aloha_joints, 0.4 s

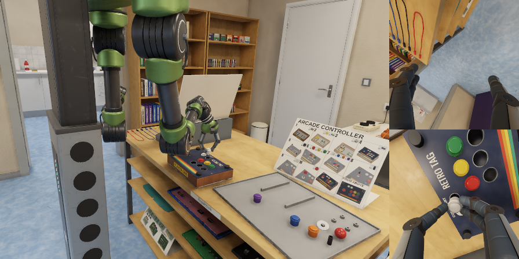R joints -43 19 89 -37 -91 -121, 505 77 907, -2 -4 -100, -92 40 1, 19, tips 0 -19 145, 12 17 146, -12 17 146. L joints 69 -9 126 -30 -114 -46, 165 595 941, 16 53 -83, -85 -36 -39, 126, tips 0 75 145, 12 -74 147, -12 -74 147. Torso joints 665. Base. Camera -236 -837 1366, 55 78 -29, 82 -57 4
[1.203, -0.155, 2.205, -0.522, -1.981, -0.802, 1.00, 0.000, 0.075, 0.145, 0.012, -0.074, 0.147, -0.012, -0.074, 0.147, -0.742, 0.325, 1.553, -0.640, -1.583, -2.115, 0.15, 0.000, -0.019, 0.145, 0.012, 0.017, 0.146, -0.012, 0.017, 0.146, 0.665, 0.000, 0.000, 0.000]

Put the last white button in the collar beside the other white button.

[1.204, -0.156, 2.207, -0.521, -1.981, -0.803, 1.00, 0.000, 0.075, 0.145, 0.012, -0.074, 0.147, -0.012, -0.074, 0.147, -0.758, 0.415, 1.360, -0.678, -1.626, -2.138, 0.03, 0.000, -0.010, 0.143, 0.012, 0.009, 0.143, -0.012, 0.010, 0.144, 0.665, 0.000, 0.000, 0.000]
